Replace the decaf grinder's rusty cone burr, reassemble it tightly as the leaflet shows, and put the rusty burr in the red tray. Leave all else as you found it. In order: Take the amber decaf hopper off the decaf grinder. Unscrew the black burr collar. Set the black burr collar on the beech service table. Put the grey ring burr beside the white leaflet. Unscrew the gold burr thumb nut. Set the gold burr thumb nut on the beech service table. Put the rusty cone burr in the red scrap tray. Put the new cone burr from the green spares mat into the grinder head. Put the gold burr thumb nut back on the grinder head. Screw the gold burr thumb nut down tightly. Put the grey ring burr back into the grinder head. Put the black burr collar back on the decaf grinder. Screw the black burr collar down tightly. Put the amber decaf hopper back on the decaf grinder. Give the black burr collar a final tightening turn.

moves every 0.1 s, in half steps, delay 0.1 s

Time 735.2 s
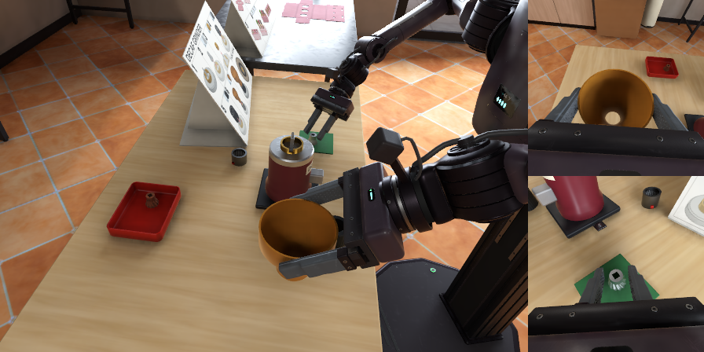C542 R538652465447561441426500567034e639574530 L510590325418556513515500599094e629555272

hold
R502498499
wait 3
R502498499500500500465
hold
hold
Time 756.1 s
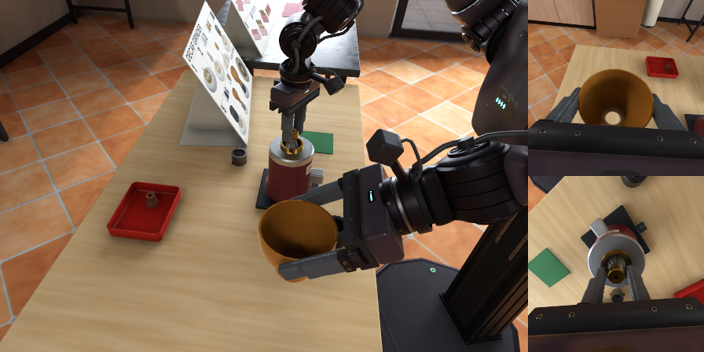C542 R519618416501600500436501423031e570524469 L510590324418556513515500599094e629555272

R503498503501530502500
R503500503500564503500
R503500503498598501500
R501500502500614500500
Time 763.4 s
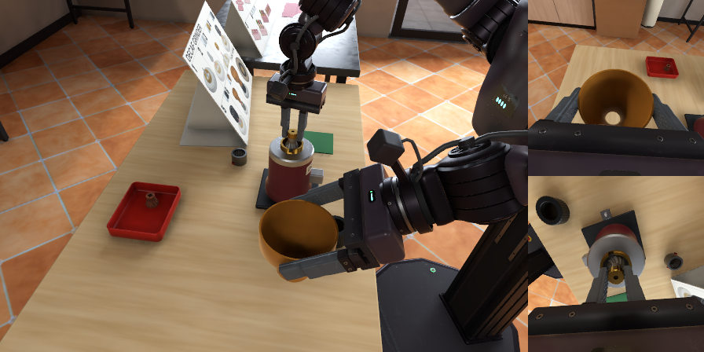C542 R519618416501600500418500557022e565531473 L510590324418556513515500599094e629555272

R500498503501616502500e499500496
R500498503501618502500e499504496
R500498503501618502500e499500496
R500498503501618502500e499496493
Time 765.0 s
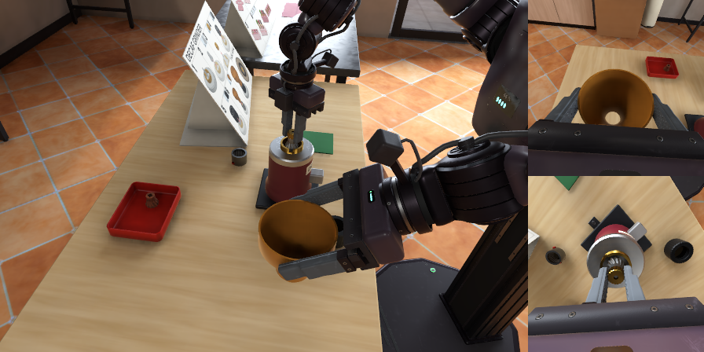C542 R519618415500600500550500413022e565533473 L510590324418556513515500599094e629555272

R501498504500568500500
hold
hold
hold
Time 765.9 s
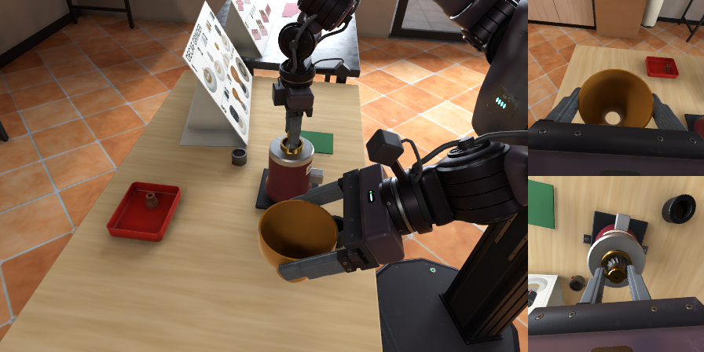C542 R519618416500600500518500402032e565532473 L510590324418556513515500599094e629555272

R504500502500400500500
R503498500500386500500
R501498502500382500500
R503498503498382501500
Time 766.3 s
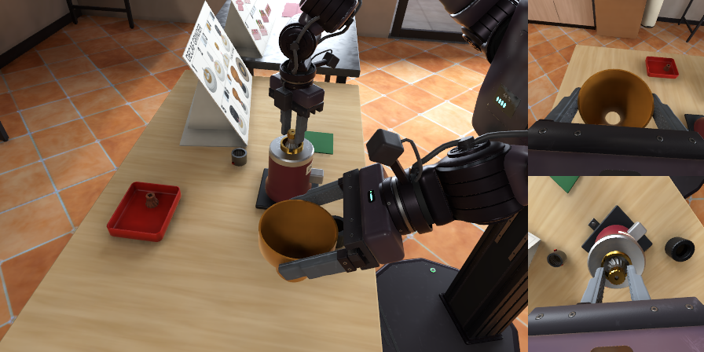C542 R519618416501600500580500440031e568527470 L510590324418556513515500599094e629555272

R503500503498382501500e500500497
R503498503500384500500e495508497
R501500504500384500500e496504495
R501498502500382500500e498502494
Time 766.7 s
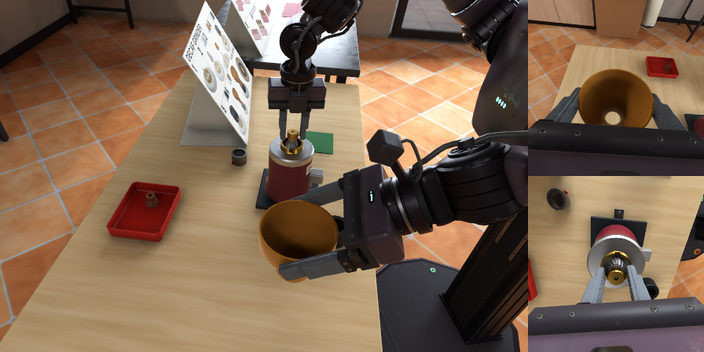C542 R519618416500600500597500525031e568526470 L510590324418556513515500599094e629555272

R503498500500382500500
R504500502500382500500e499502496
R503498503498382501500e493508501
R501500504498382501500
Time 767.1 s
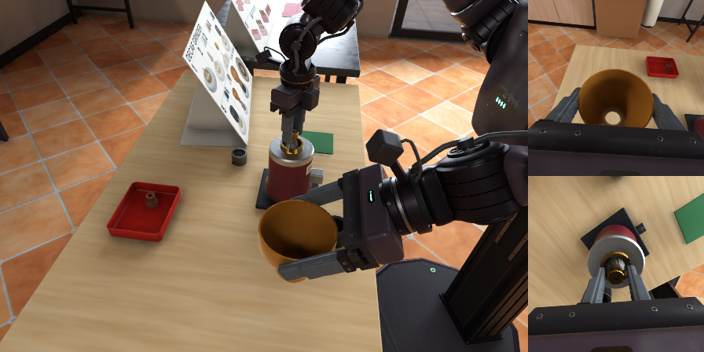C542 R519618416500600500540500592031e568526470 L510590324418556513515500599094e629555272

R500500503500382500500e498502494
R503498500500382500500e493508495
R503498500500384500500e497504497
R503498503500384500500e497502497
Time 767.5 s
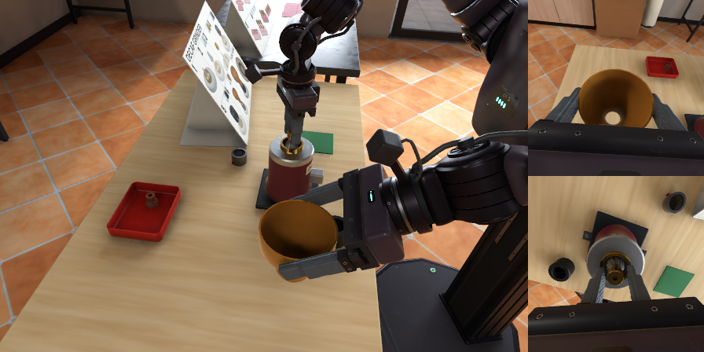C542 R519618416500600500454500589031e568526470 L510590324418556513515500599094e629555272

R503500503500382500500e496504495
R503500503499382498500e497504497
R503498503500382500500e498504494
R501498502500382500500e498500494
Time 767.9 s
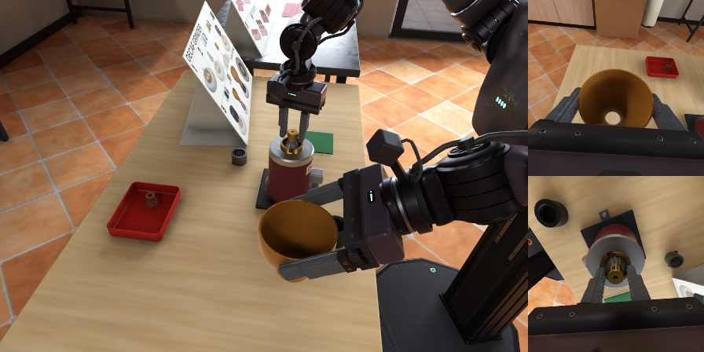C542 R519618416500600500402500519031e568526470 L510590324418556513515500599094e629555272

R501498502500382500500e496502495
R501498502499384498500
R503500503499392498500
R503498503500432500500
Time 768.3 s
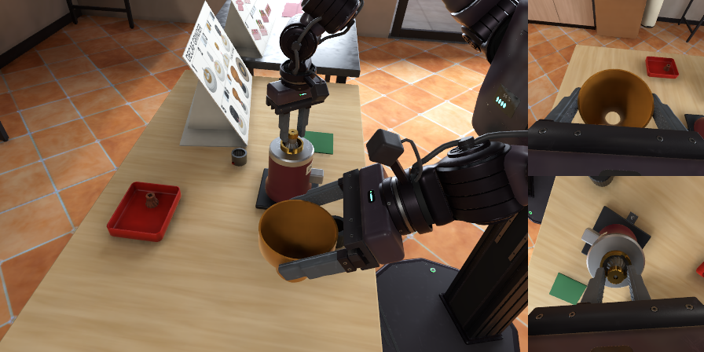C542 R519618416501600500423500436031e569524469 L510590324418556513515500599094e629555272

R503498503500476500500
hold
hold
R501500502498502501468
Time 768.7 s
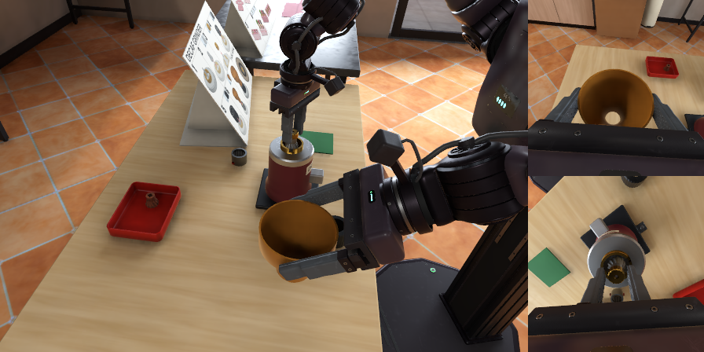C542 R519618416501600500438501422031e569524469 L510590324418556513515500599094e629555272

R501500502498506501500
R503498503500514500500
R503498503500530500500
R503498503500566500500
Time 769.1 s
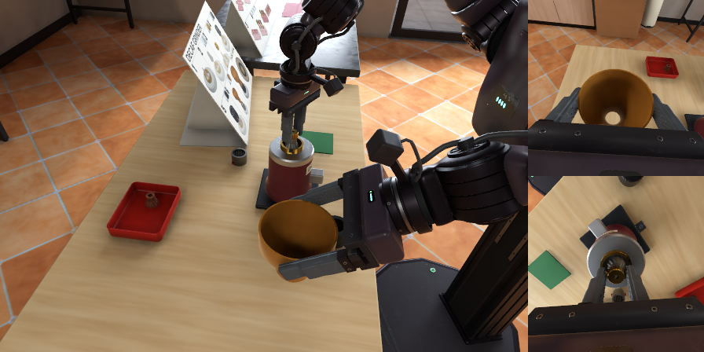C542 R519618416500600500431500427023e569525470 L510590324418556513515500599094e629555272

R503498503500600500500
R501498502500614500500
R501498502500616500500
R501498502500616500500
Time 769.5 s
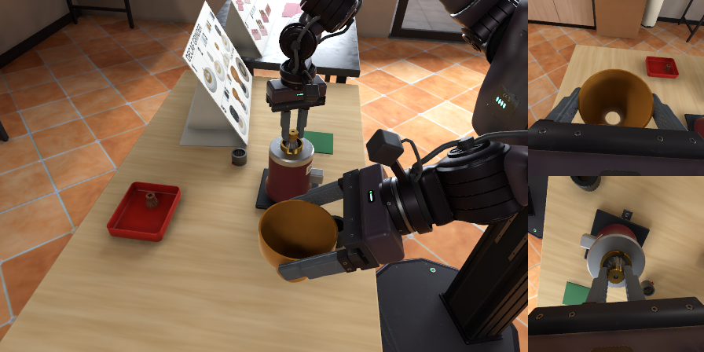C542 R519618416500600500400500493023e566530472 L510590324418556513515500599094e629555272

R501498502500618500500e495508497
R500498503500618500500
R500498503500618500500e498500491
R500498503500618500500e499498490
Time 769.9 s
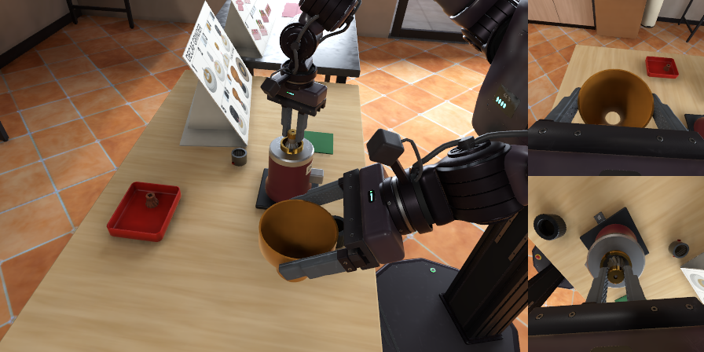C542 R519618416500600500432500574023e565532473 L511590324418556513515500599094e629555272

R500498503500616500500e499498493
R498498504500618500500e496502493
R498498504501618502500e496502493
R498498504501618502500e498500491
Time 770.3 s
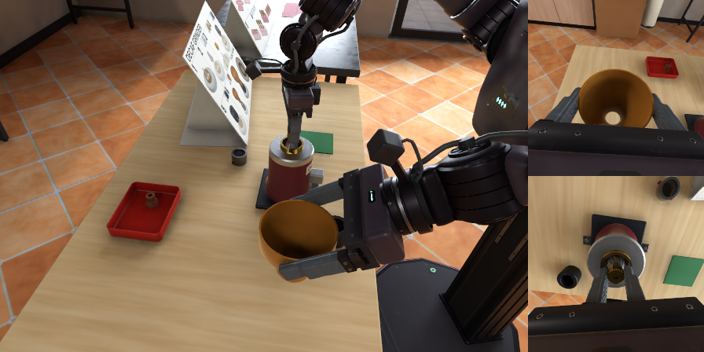C542 R520618415500600500515500599023e565532473 L510590324418556513515500599094e629555272

R498498504501618502500e499500493
R500498506500618500500e499496490
R500498506502618499500
R500498506503618500500e498500491
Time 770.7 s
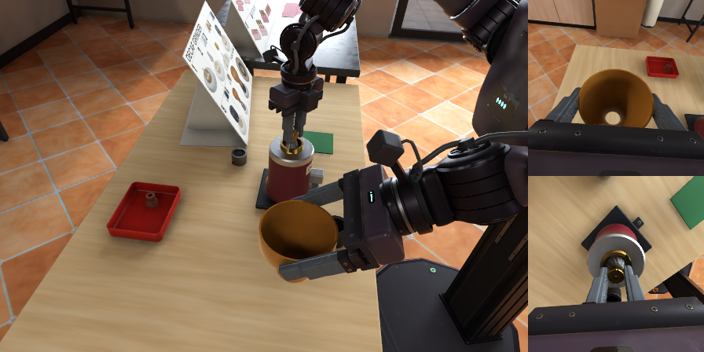C542 R519618415500600499587500550023e565532473 L510590324418556513515500599094e629555272

R500498506500618500500e499498493
R500498506500618500500e501496492
R501498507502618499500
R501498507502618499500e496502493
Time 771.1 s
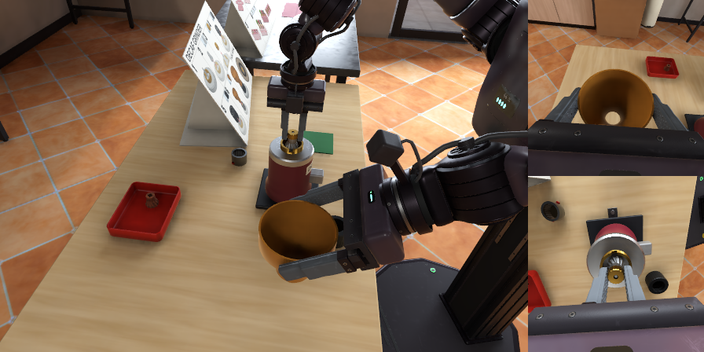C542 R519618415500600500593500463023e565532473 L510590324418556513515500599094e629555272

R502498506502618499500e501494492
R502498506500618500500e499496493
R502498506500608500500
R502498506500568500500
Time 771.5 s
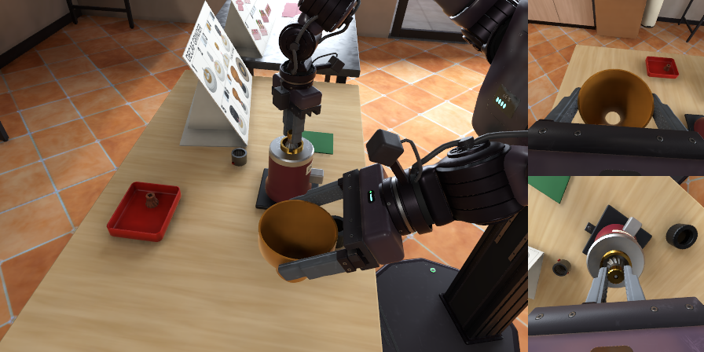C542 R519618415500600500530500405023e565532473 L510590324418556513515500599094e629555272

hold
hold
hold
R504496505500498500510
R504496505500494500509
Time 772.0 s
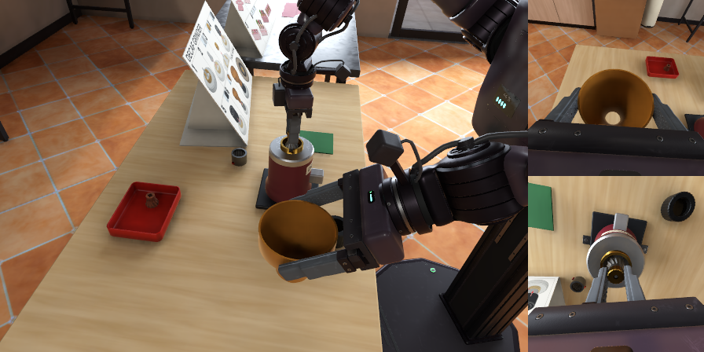C542 R519618415500600500510500401023e565533474 L510590324418556513515500599094e629555272

R504496505500484500500
R504498505500470500500e502490487
R504498505500434500500
R503496503500398500500
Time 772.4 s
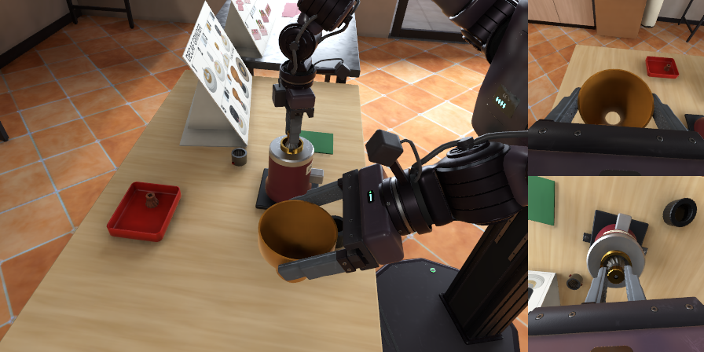C542 R519618416500600500528500404031e566531473 L510590324418556513515500599094e629555272

R501498502500384500500e510478481
R501500502500382500500
R501500502500382500500
R503498503500382500500e504492489
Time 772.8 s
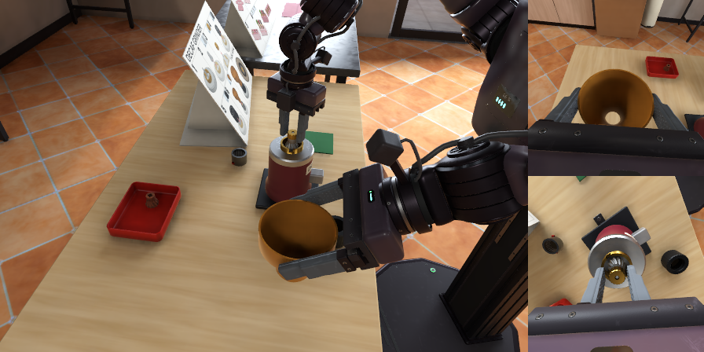C542 R519618416500600500592500460032e568526470 L510590324418556513515500599094e629555272

R503498503500384500500e497502497
R503500503500384500500e494508500
R503500503500382500500
R501498502500382500500e499502496
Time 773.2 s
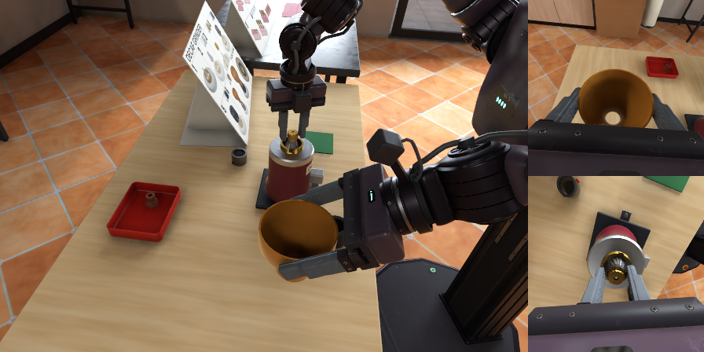C542 R519618416500600500589500546032e568526470 L510590324418556513515500599094e629555272

R503498500498382501500e494506500
R503500503500384500500e496504498
R503498503500382500500e496504495
R503498503500382500500
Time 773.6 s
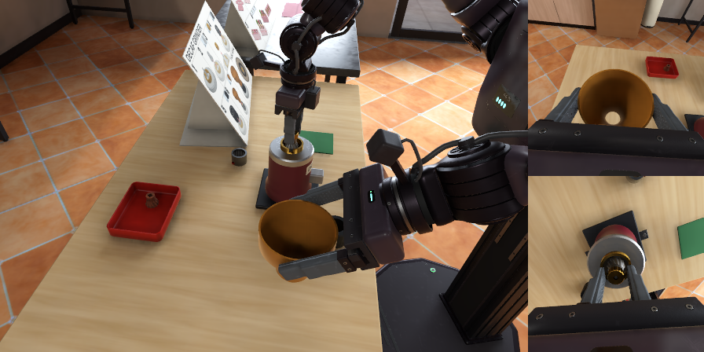C542 R519618416500600501519499598032e568526470 L510590324418556513515500599094e629555272

R501498502500384500500e499502496
R501498502500384500500e493508498
R503500503499382498500
R503500503499382498500e499500496
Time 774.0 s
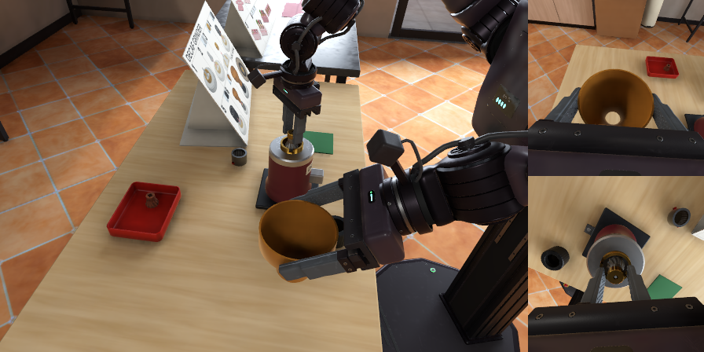C542 R519618416500600500435500576032e568526470 L510590324418556513515500599094e629555272

R503498503500382500500e496508498
R501500502500382500500
R501498502500382500500e497502497
R503498503499382498500
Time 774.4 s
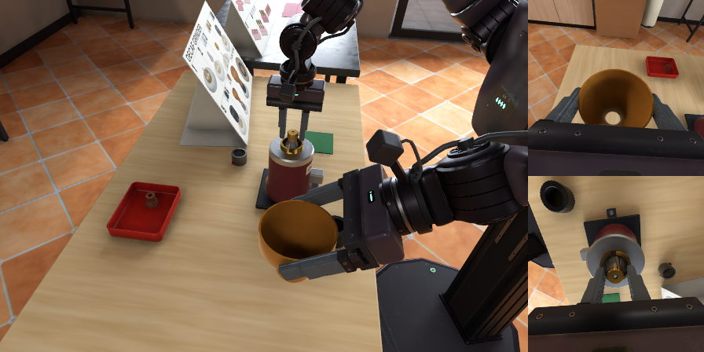C542 R519618416500600501400500496032e568526470 L510590324418556513515500599094e629555272

R503500503499384498500
R501498502498392501500
R501498502498432501500
R503498503500476500500
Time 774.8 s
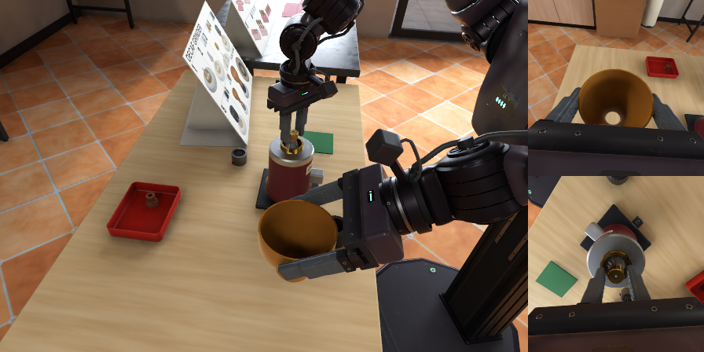C542 R519618416500600500434500425032e570523468 L510590324418556513515500599094e629555272

hold
hold
R501500502500502500468
R501500502500506500500
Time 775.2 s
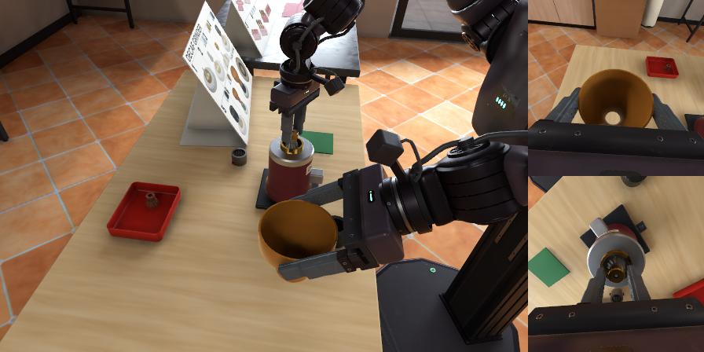C542 R519618416500600500437500422032e570523468 L510590324418556513515500599094e629555272

R503498503500516500500
R503498503500530500500
R501500502500564500500e481530512
R503500503500598500500
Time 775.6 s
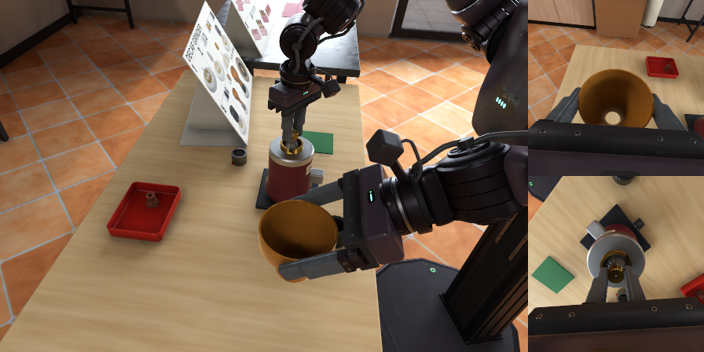C542 R519618416500600500418500442023e569525470 L510590324418556513515500599094e629555272

R503500503500614500500
R501500502500618500500
R501500502500618500500e487522503
R501498502500618500500e492512499
